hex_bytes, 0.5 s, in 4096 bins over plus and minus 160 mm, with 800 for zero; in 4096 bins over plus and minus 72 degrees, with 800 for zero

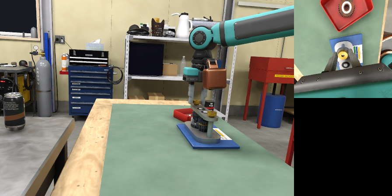R 194 175 818, -1 100 0, 99 1 15, 36. Camera 1098, 1 21 98, 100 -5 0

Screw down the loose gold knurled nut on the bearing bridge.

7F88028067FC805793FFE
